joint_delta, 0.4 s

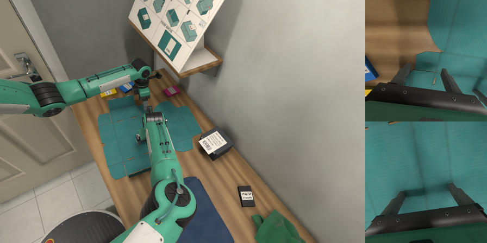R joints 56 -10 -97 46 68 -55 -12, 580 171 16, 6 20 -98, 96 -28 0, 108. L joints 34 19 -14 58 27 -91 -15, 662 359 51, -3 -6 -100, -29 -95 6, 74. Torso joints 831. Base. Camera 330 -204 803, 46 37 -81, 75 -64 13

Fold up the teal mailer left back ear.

R494495497485497509498501 L503485494430492566483497 B500500500
